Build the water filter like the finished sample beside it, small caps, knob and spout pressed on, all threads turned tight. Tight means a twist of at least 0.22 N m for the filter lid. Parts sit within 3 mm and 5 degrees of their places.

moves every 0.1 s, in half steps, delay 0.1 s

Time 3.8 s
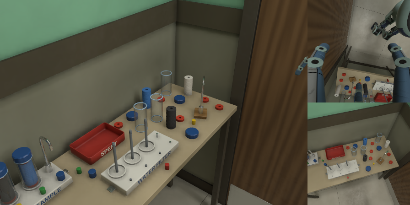C534 R644621470500600500419500442142t500418647i571541647m429541647e620547387

hold
B503499503
B509495511
B519490521
B529486532
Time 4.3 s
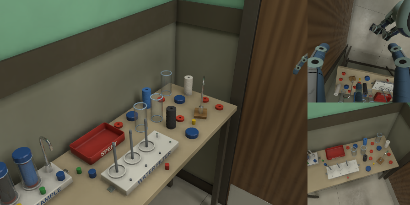C534 R642620472500600501420500440142t500418647i571541647m429541647e620547389

B538482542
B545478550
B551476557
B555474561
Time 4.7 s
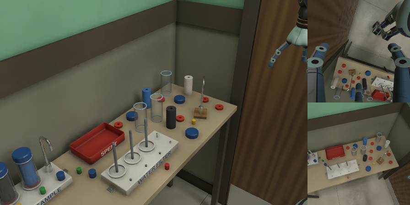C534 R624620493500600500428500430142t500418647i571541647m429541647e614547405

B559473566
B561472568
B561472567
B559473565
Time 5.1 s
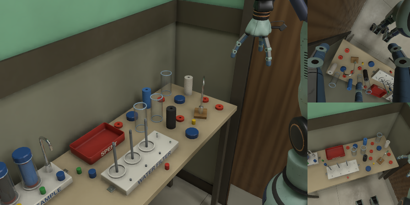C534 R593621520500600500444500417142t500418647i571541647m429541647e601547431

B556475563
B551477557
B547478552
B539481543
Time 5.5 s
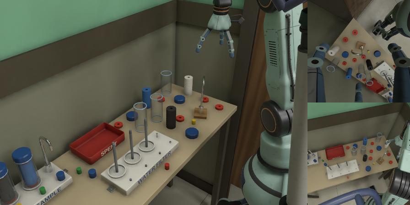C534 R560621537500600500460500408142t500418647i571541647m429541647e584547452

B529485534
B521490524
B511495513
hold
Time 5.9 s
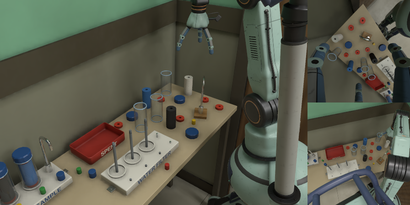C534 R542621544500600500469500405142t500418647i571541647m429541647e573547463

hold
hold
hold
hold
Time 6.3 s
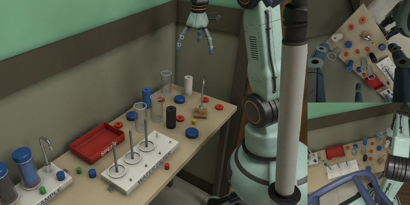C534 R542620544500600500469500405142t500418647i571541647m429541647e572547463

hold
hold
R501500488500508500500t500504500i496498500m504498500
R498502475500518500500t500512500i490494500m510494500
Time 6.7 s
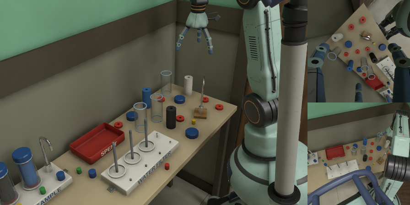C534 R542621544500600500468500405142t500418647i571541647m429541647e572547464

R497514458500526500500i490494500m510494500
R499530451500532500500t500510499i491495499m509495499
R498544446500536500500t500507500i491495500m509495500
R497554444500538500500t500506500i490495500m510495500
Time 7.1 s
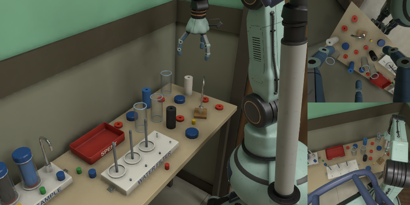C534 R542625535500600500449500414120t500431647i559534647m441534647e574545457

R499562444500540500500t500505500i490494500m510494500
R499566444500538500500t500506500i490494500m510494500
R499576444500538500500t500507500i490494500m510494500
R498586446500536500500t500508500i490494500m510494500
